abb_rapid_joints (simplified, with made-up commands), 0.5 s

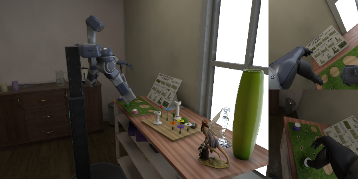R joints -24 38 -56 81 10 -73 37, 357 223 103, 0 -1 -100, 71 70 0, 49, tips 15 15 125, 24 78 125, 6 79 125, -10 40 66, -22 39 60. L joints 91 44 -56 135 58 -85 8, 401 301 333, 34 -4 -94, -93 11 -34, 96, tips 15 12 123, 21 -106 124, 4 -106 125, -13 -107 122, -28 -104 102. Torso joints 651. Base. Camera -206 -1472 638, 35 90 -25, 93 -36 -2
T_ROB_R: MoveAbsJ [-23.7,37.9,-55.6,81.2,9.6,-72.8,36.6], v10, fine, tool0;
T_ROB_R: g_MoveTo 48.8;
T_ROB_R: Set_thumb [15.1,14.7,124.6];
T_ROB_R: Set_index [23.7,78.4,125.4];
T_ROB_R: Set_middle [6.0,78.6,125.2];
T_ROB_R: Set_ring [-9.6,39.8,66.2];
T_ROB_R: Set_little [-21.7,38.7,59.7];
T_ROB_L: MoveAbsJ [91.1,44.3,-55.6,135.3,58.5,-85.2,7.6], v10, fine, tool0;
T_ROB_L: g_MoveTo 96.0;
T_ROB_L: Set_thumb [15.0,12.0,123.1];
T_ROB_L: Set_index [21.1,-105.6,124.2];
T_ROB_L: Set_middle [4.0,-106.2,125.3];
T_ROB_L: Set_ring [-12.6,-106.9,121.5];
T_ROB_L: Set_little [-28.2,-104.4,102.2];
Set_torso [651.4];
Set_base [0.0,0.0,0.0];

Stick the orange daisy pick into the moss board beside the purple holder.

T_ROB_R: MoveAbsJ [-18.6,35.8,-55.7,84.7,10.3,-73.3,32.4], v50, fine, tool0;
T_ROB_R: g_MoveTo 38.7;
T_ROB_R: Set_thumb [15.1,19.7,124.6];
T_ROB_R: Set_index [23.7,73.4,125.4];
T_ROB_R: Set_middle [6.0,73.6,125.2];
T_ROB_R: Set_ring [-9.6,39.8,66.3];
T_ROB_R: Set_little [-21.5,38.6,59.7];
T_ROB_L: MoveAbsJ [91.0,44.3,-55.6,135.3,58.4,-85.3,7.7], v10, fine, tool0;
Set_base [0.0,0.1,0.0];
